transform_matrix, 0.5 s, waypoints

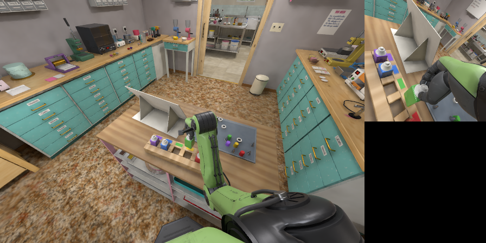R 480 -175 195, 0 0 -100, 100 -9 0, 15, tips 15 28 124, 23 58 125, 6 58 125, -10 43 56. Base. Head -17 46. Camera 127 -25 686, 67 -21 -72, -30 -95 0
matrix: 0.089 0.996 -0.002 0.480 0.996 -0.089 0.000 -0.175 -0.001 -0.002 -1.000 0.195; gripper: 0.015; thumb: 0.015 0.028 0.124; index: 0.023 0.058 0.125; middle: 0.006 0.058 0.125; ring: -0.010 0.043 0.056
base: 0.000 0.000 0.000
head: -0.302 0.801

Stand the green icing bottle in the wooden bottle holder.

matrix: 0.089 0.996 0.002 0.481 0.996 -0.089 -0.006 -0.174 -0.006 0.003 -1.000 0.195; gripper: 0.000; thumb: 0.016 0.045 0.119; index: 0.022 0.049 0.122; middle: 0.005 0.051 0.121; ring: -0.010 0.043 0.055
base: 0.000 0.000 0.150
